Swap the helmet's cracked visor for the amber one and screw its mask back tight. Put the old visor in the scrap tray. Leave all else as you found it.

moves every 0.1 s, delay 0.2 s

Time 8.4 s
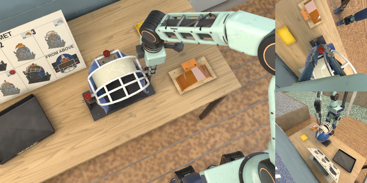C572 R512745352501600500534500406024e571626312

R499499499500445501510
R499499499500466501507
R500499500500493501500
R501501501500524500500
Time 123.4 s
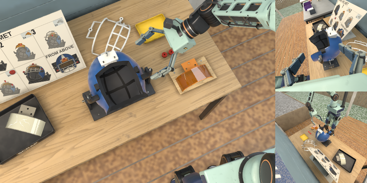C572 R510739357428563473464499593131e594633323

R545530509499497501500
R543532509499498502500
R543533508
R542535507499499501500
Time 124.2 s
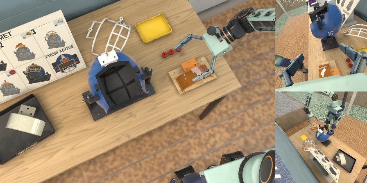C572 R548767364426558466459500591138e613655335

R532534506500500500500
R524527504
R515517502
R507508501e499506502
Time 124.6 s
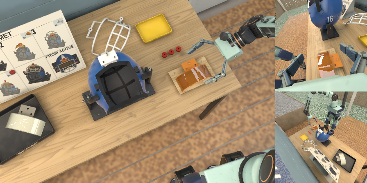C572 R563782366426557465458500591138e620670338

Re496501502
hold
hold
R500506501500500500480
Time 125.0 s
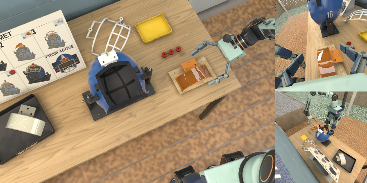C572 R565785366426558466458500591138e621674339

R500512502500500500460
R500516501500499500460
R500517502500500500460
R500516501500500500468
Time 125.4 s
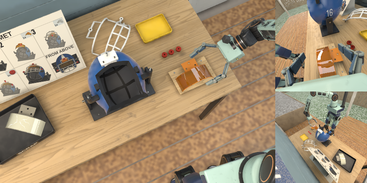C572 R565789367426558465458500591123e620677340

R500515501500500500478
R500513501
R500511500
hold
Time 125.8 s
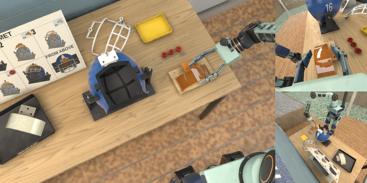C572 R565796367426557465457500590080e619683341

R500502499
R500500500500500499460
R500500500500500500460
R500500500500500500460
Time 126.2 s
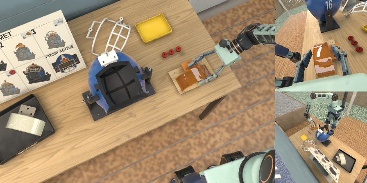C572 R565798367426557465457500590078e619686341

R500500500500500500490
R500500500500500500490
R500500500501500500490
hold
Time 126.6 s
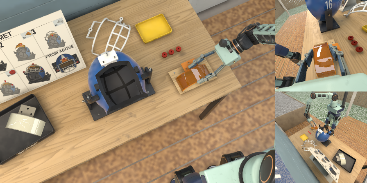C572 R565798367426557465457500590066e619686341

hold
R500491500
R500480500
R499467500
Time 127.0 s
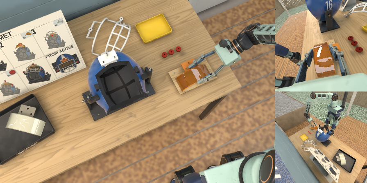C572 R565797367426558465457500590065e619686341

R496458500499500500500
R492451501e499463492
R488448501499499501500
R486446501
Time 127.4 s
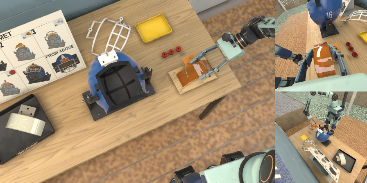C572 R564782367426558466458500591065e619673339

R484447500
R481447499499500502500
R479449498
R477451497499499502500
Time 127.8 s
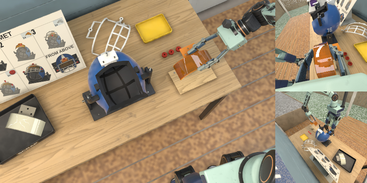C572 R558759368426558465458500591065e616656334

R474451496499499502500
R470454495
R467456494499500502500
R464459493499500502500
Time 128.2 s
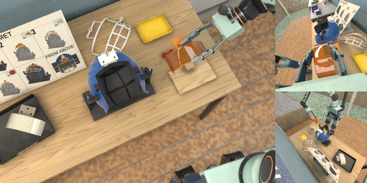C572 R547737366425556465457500590065e611642327

R461463491499500502500
R457469490499500502500
R453473489e485489491
R450481487e484492493
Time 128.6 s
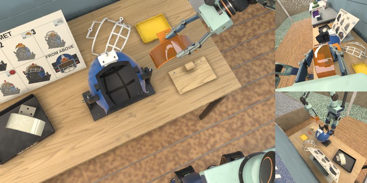C572 R531720363424554464457500590065e604632321

R449488485e481494496
R449496485500500500500e479497499
R448504485501500499500e477500501
R449513485502500498500e476505504
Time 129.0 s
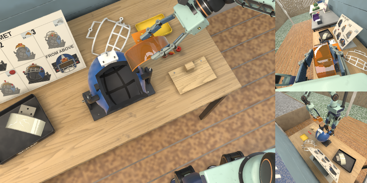C572 R509713358423553463457500590065e597628318

R452520486502501498500
R459526489501501498500
R467529491501501498500
R480526495
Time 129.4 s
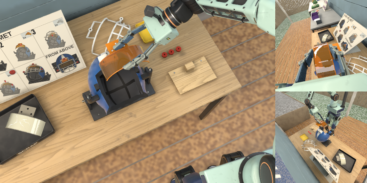C572 R487720352425556464457500590065e586630320

R492519498501501499500
R499510500
hold
hold
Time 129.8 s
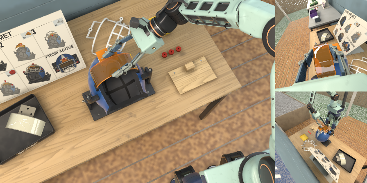C572 R479729350426558465457500591065e579636324

hold
R501503500
R502506501
R501507501
R501506501
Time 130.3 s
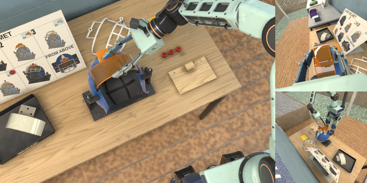C572 R479730350426558465458500591065e579636324

R500505500
R500504500
hold
R500501500
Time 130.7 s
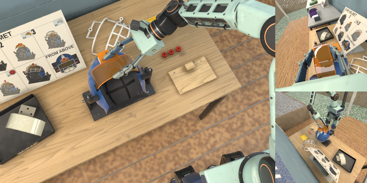C572 R480733350426558465458500591065e579638325

hold
hold
R500504500
R500508500
R500509500500500501500
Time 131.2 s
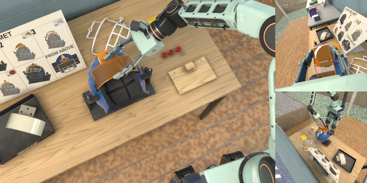C572 R480734350426558465458500591065e579638326

R500508500
hold
hold
hold
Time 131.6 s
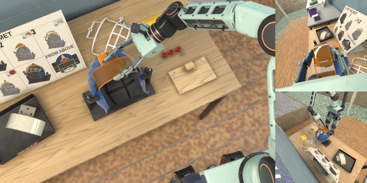C572 R480737350426557465457500591065e579640327

R500500500500500500516
hold
hold
hold
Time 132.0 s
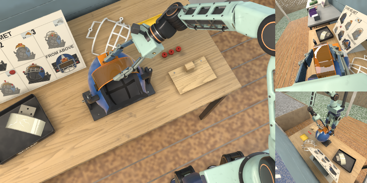C572 R480737350426557465458500591068e579640328

hold
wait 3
R500492500
R501482501500500500497
R502474506
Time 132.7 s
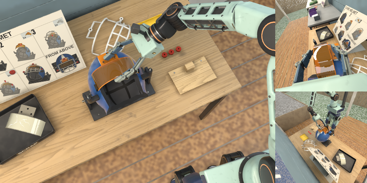C572 R480737350426557465457500591082e579640328

R504472515500502500491
R507481531500506500500
R509492544500509500488
R509503551500512500500
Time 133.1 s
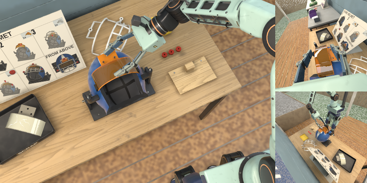C572 R481728353425557466459500591073e580636324

R508510551500514501487
R506517550500517501500e508517514
R504524548500518501487
R500530543500518500500
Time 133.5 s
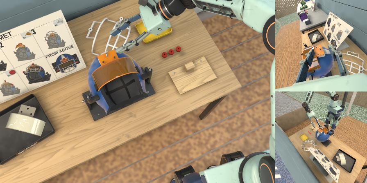C572 R485727373421557479474500597055e581639327

R497535539501518500488
R495539534501516500500
R494542531500515500493
R492545529500514500500
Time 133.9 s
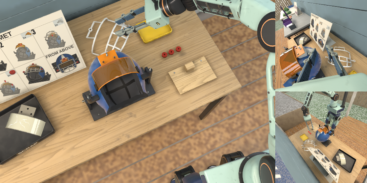C572 R485739392418557500500500600036e582649333

R490546526501513499500
R489546523501512499500
R488545520501511500500
R489544518501509500500e492543509
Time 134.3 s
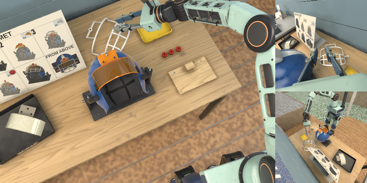C572 R483758405420557516520500598029e580663340

R489540516500507500500e491542506
R491529511500505500500
R495519507
R497508503
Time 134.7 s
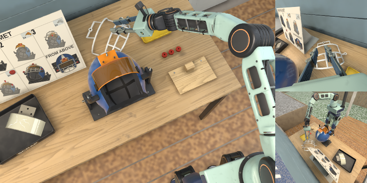C572 R478777413422557526532500595029e575681343

hold
hold
R500500500
R500502500
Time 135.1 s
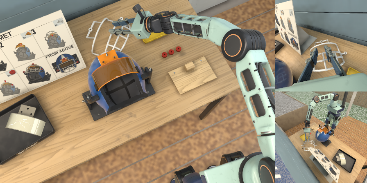C572 R476782415423557528534500594029e573686343

R500509500500501500500
R500516500
R501520500
R501519500
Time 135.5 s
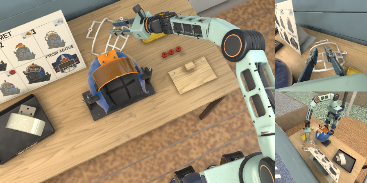C572 R476783415423557528534500594029e573688343

R501517500
R500512500
R500507500
R500502500500501499500
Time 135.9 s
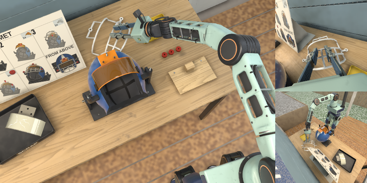C572 R477791415423557528534500594029e572695343

hold
R500500500500500500471
R500501500
hold
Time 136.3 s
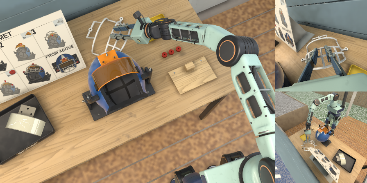C572 R477793415424558529535500594029e572696343

hold
hold
hold
hold
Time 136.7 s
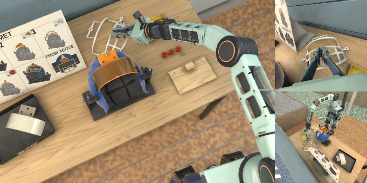C572 R477793415423558529535500594007e572696343

hold
R500491500
R500481500
R499466501
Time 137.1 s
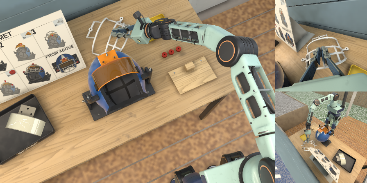C572 R477793415423558528535500594007e572695343

R500457502500501500500
R501450503500504499500
R501447504500506499500
R500445504499507499500
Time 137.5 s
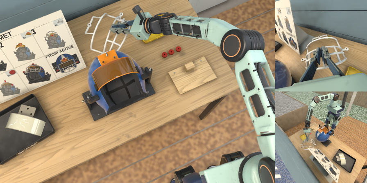C572 R477781416424558529536500593007e573685343

R499446502499507498500
R498446498499509498500
R498446494499510498500
R498447490499511498500
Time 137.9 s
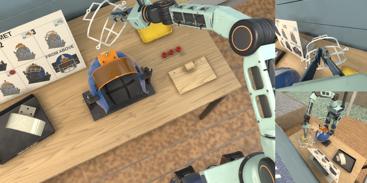C572 R477758417430561537546499589007e571663338

R498448485499512499500
R497451478499513499500
R498454473500513500500
R497457467501513501500
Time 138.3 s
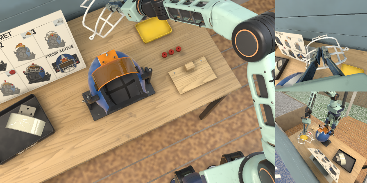C572 R477736413439564547560500580007e566642325

R499464462501513501500e502468463
R499471457501512502500e504472466
R498477452502511502500e506477470
R500483449502510502500
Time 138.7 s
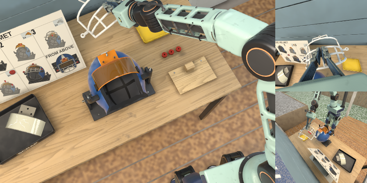C572 R476718399450563559576499565007e564625307

R502489447502508502500
R504495447502507502500
R506499447502507501500
R507503448501505501500
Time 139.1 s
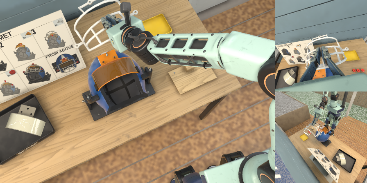C572 R476711375458559569586500552007e566615292

R509507449501504501500
R512511450501504500500
R513513450501503500500
R514516455501502500500
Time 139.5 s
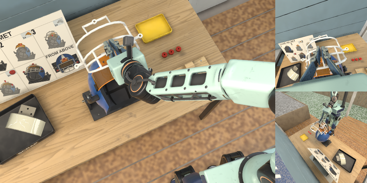C572 R479712356463557573589500545007e566612285

R514517462501502501500
R509517477
R503515490
R501510498
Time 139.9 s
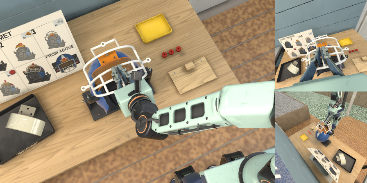C572 R485719336465555576591500541007e563611280

hold
R500499499
hold
hold
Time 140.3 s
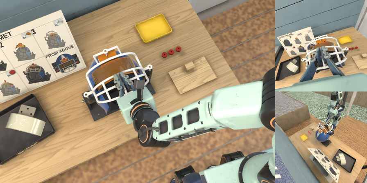C572 R486723334466556576591500541007e561612281

R501502500
R502506500
R502507500500500499500
R501505499
R500503499
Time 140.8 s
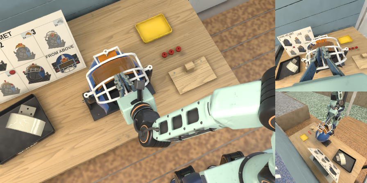C572 R486725334465556576591500541007e560613282

R500503499
R500502500
hold
hold
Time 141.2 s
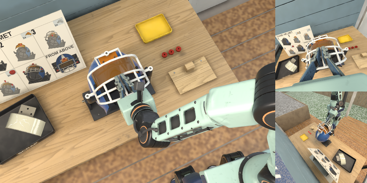C572 R486727334466556575591500541007e558614283

R500502499
R500505499
R500507500
R501506500
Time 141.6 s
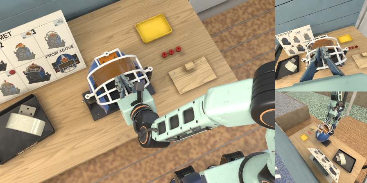C572 R486728334466556575591500541007e558615284

R501503500
hold
hold
R500502500500500500521
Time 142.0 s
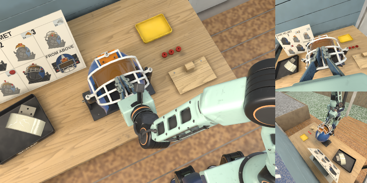C572 R486730334466556576591500541007e556616285

hold
R500501500
hold
hold
